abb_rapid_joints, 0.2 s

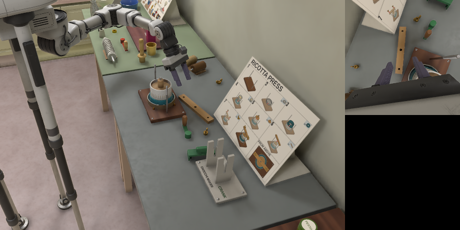R joints -30 86 83 116 98 70 -15, 668 -301 133, 15 -45 -88, -95 -32 0, 54. Torso joints 683. Base. Camera -62 -1362 989, 42 65 -63, 85 -53 0
MoveAbsJ [-30.4,86.0,83.4,115.6,97.6,70.2,-14.6], vmax, fine, tool0;
g_MoveTo 54.0;
Set_torso [683.0];
Set_base [0.0,0.0,0.0];

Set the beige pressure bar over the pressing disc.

MoveAbsJ [-25.8,83.4,85.6,106.7,94.7,68.5,0.6], vmax, fine, tool0;
g_MoveTo 55.2;
Set_base [-0.1,-0.1,0.0];
